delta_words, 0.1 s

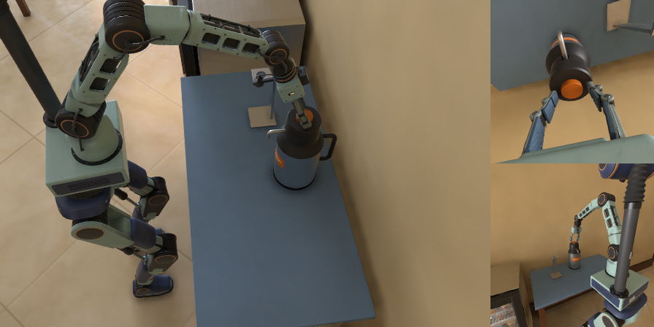R 174 990 817, 37 93 5, -13 0 99, 70. Camera 1334, 0 84 54, 100 0 0

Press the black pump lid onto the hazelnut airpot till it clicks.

R left 1 up 24 tipaway 0
